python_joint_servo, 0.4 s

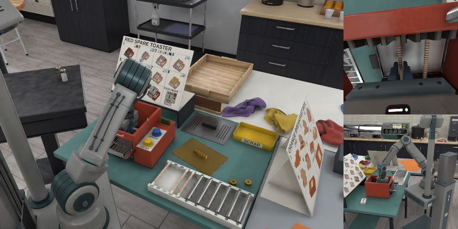R joints -20 38 49 114 -41 47 -41, 303 385 69, 0 -1 -100, 73 68 0, 13. Torso joints 440. Base. Camera 136 -634 913, 28 77 -58, 94 -35 0
arm.servo_j([-0.350, 0.665, 0.853, 1.993, -0.707, 0.813, -0.707])
arm.gripper.move(0.013)
torso.move(0.440)
base.move(0.000, 0.000, 0.000)

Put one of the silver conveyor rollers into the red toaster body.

arm.servo_j([-0.315, 0.621, 0.899, 1.978, -0.654, 0.865, -0.748])
